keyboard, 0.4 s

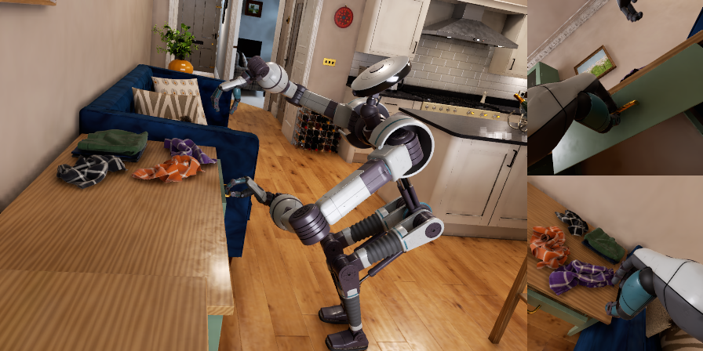R -127 389 1844, -9 100 -2, -98 -9 -16, 45, tips 21 25 153, 30 91 155, 6 91 154. L -51 711 1617, -92 35 -15, 35 94 7, 0, tips 21 -53 151, 27 -68 153, 6 -67 153. Base. Camera 1436, 5 35 93, 99 -15 0

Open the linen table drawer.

R> x1 L> d3 w1
